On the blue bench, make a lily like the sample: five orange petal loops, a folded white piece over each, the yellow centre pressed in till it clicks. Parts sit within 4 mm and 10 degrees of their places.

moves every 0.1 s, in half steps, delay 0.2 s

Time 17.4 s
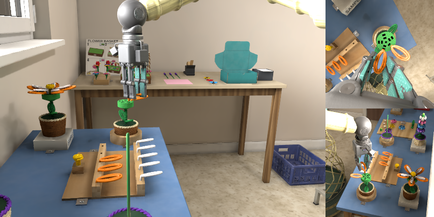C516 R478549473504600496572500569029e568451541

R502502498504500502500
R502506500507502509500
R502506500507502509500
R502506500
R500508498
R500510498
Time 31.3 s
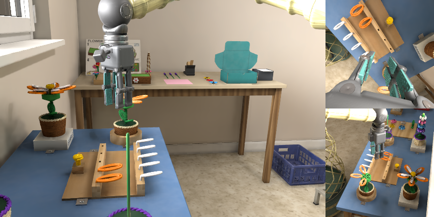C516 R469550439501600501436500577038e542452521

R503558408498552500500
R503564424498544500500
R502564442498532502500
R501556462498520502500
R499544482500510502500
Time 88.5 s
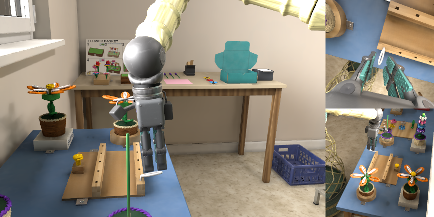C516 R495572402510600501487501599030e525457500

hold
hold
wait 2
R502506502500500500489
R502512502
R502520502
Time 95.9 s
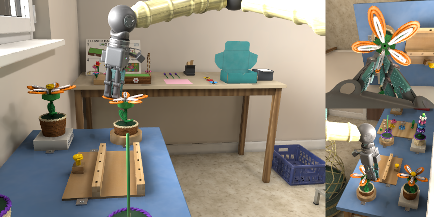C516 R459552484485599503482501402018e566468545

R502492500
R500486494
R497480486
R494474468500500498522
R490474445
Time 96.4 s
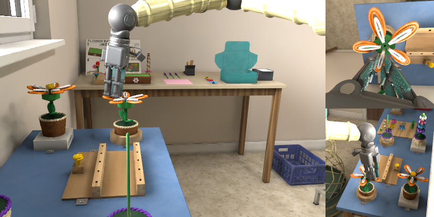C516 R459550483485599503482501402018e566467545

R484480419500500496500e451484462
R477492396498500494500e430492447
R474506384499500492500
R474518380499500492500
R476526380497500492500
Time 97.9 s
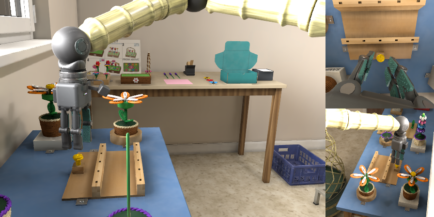C516 R445571421500600500482500402040e523474504

hold
hold
hold
hold
hold
R502506498500498500495
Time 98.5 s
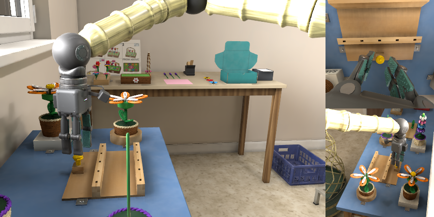C516 R445572421500600500482500402040e523474504

R502512498
R502518498
R500520498
R500520500
R500514500
hold
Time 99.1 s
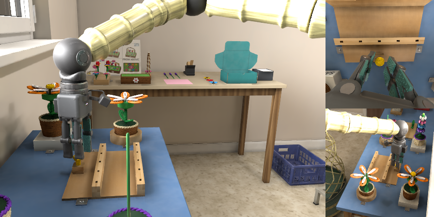C516 R446576421500600500483500401035e522476504

hold
R500500500500500500475
hold
hold
hold
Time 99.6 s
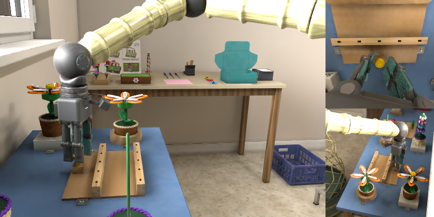C516 R446577421500600500483500401024e522477504

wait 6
R500498500
R500492500
R502482502
R502470504500504500500
R505456512500516500500
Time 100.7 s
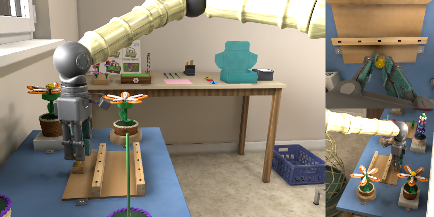C516 R446576421500600500483500401024e522476504

R510444523500530500500e522474526
R514438535500550500500
R517440543498566498500
R519446547498576498500
R519454547500580498500
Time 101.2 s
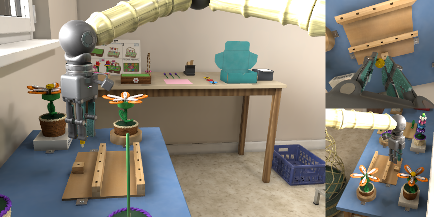C516 R449560430499600499443499418024e529468512

R517458547500582498500
R517462547500582498500
R519466547500582498500
R519468547500582498500
R519470547500584498500
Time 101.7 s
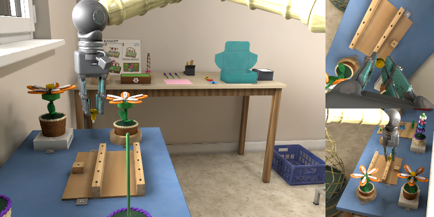C516 R453551442499600499404499473024e539459520

R517472547500584498500
R519474547500582498500
R519474549500582498500e538484529
R521478550500582498500
R520480554500584500500
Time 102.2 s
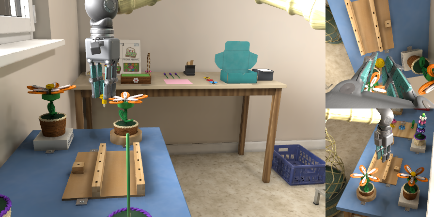C516 R459542457500600499417500555024e549453528

R520482556500584500500
R522486558500582498500
R524492562500580498500
R524500564500576498500
R522512556500566498500
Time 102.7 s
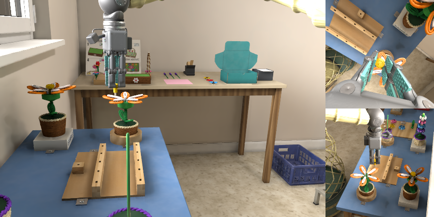C516 R465539473500600499479501598024e561449535

R517522545500554500500
R512528531502538500500
R507526517502522500500
R504518506500510500500
R500510500
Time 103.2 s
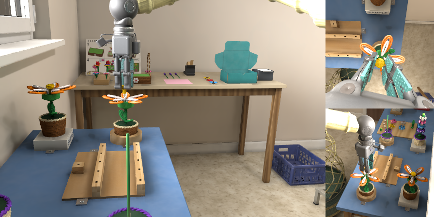C516 R468545482500600500516500599024e567450540

hold
hold
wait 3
R502502498
R504506498502500498500
R504508498
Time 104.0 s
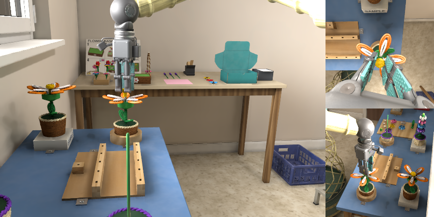C516 R468546482500600499517501599023e567450540

R502508498
R500508500
R500508500e500510504
R500510498
R502510498
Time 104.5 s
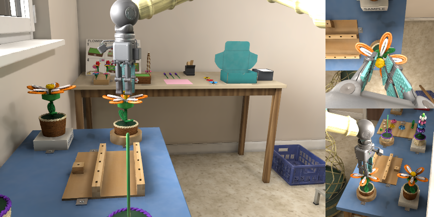C516 R469549482500600500517500599023e566451540

R500506500
hold
hold
R502508498
R502512498
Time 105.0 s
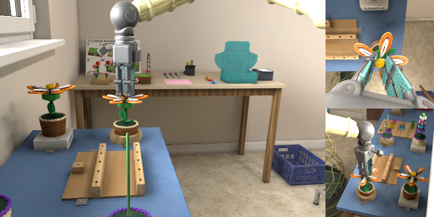C516 R469550482500600500517500599023e566452540

R502518500
R500522500
R502526500
R502530500
R502532500
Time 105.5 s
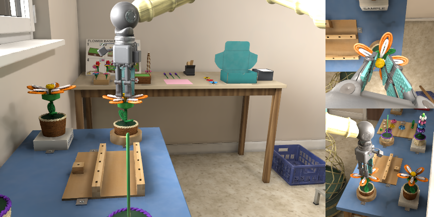C516 R469550482500600501517500599023e566452540

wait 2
R502524500
R502516500
R502508500
R502500500
R502498498
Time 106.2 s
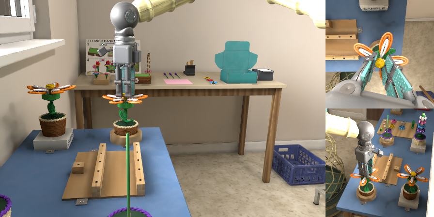C516 R469550482500600500517500599023e566452540

R502496498
hold
hold
hold
hold
hold
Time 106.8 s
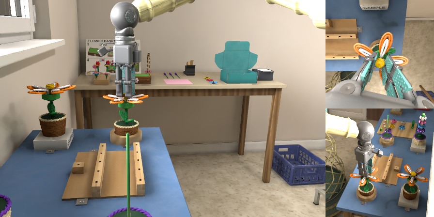C516 R469550482500600500517500599023e566452540

R500498498
R500500498500500500511
hold
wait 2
R500500500
R500496500
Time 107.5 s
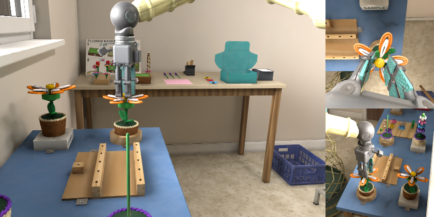C516 R469550482500600500517500599035e566452540

R500490498500500502540
R502476498502500504540
R508464497503500508534
R516450495505500518500
R525442492508500527500
R537440489510500535500
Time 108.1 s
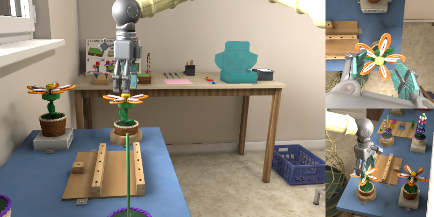C516 R470544482496600502517499599080e572449542

R547446485511500539500
R559452484511500539500e584506538
R566458481511500537500e578518538
R572470477512500535500
R574478477510500533500
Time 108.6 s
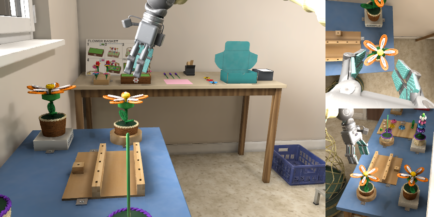C516 R482530479462592511518496598080e592448551

R568484479508500527500
R555488484507500521500
R537496489503500514500
R521498493502500506500
R508500497502500502500
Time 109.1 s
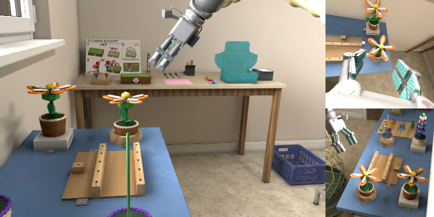C516 R500525473439577517519493598080e606456558

hold
hold
R500500500
hold
hold
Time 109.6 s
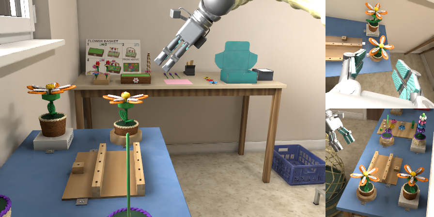C516 R501525473438576518519493598080e606456558

hold
hold
hold
hold
hold
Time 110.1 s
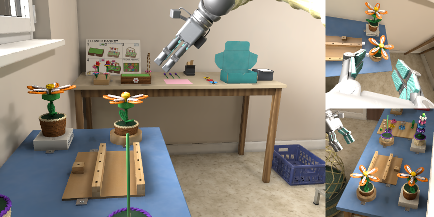C516 R501525473438576518519493598080e606456558

hold
hold
hold
hold
hold
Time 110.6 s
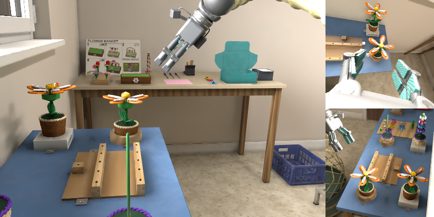C516 R501525473438576518519493598080e606456558

done
